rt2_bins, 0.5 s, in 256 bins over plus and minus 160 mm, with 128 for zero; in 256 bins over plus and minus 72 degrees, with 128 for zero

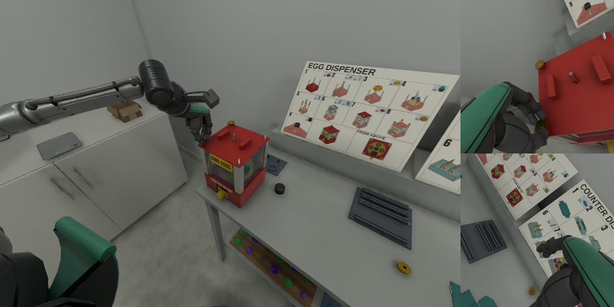R 459 -441 1086, -1 1 -100, 96 26 -1, 96, tips 15 -12 123, 24 106 124, 6 106 126, -10 41 66, -22 39 60. L 466 298 1029, 0 3 -100, -100 -10 0, 13, tips 16 -35 123, 23 -62 125, 6 -63 124, -10 -40 63, -21 -40 57. Base. Head 25 34. Camera 131 36 1316, 68 35 -65, 42 -91 -5

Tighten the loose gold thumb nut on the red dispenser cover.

0 128 128 128 128 128 128 1 128 128 128 128 128 128 128 128 128 128 128 128 128 128 128 127 129 127 127 131 32 255 128 129 129 128 129 128 128 128 128 128 127 125 128 127 126 128 128 128 128 128
